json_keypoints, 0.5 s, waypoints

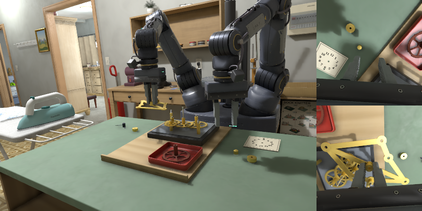R 497 -158 148, 0 0 -100, -1 -100 0, 15. L 536 126 105, 0 -1 -100, 50 -87 1, 38. Base. Camera 1162 298 311, -82 -53 -22, -53 85 -8
{"right": {"points": [496.7, -157.3, 268.1, 497.1, -140.1, 148.1, 496.9, -175.4, 148.2]}, "left": {"points": [535.8, 126.3, 224.8, 550.4, 100.3, 105.0, 521.5, 150.9, 104.6]}, "base": [0.0, 0.0, 0.000]}

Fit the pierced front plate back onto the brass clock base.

{"right": {"points": [437.2, -69.4, 272.2, 437.1, -59.2, 152.2, 437.0, -79.5, 152.2]}, "left": {"points": [554.6, 201.4, 165.4, 574.6, 179.2, 45.6, 534.3, 221.3, 45.2]}, "base": [-0.1, 0.2, 0.000]}
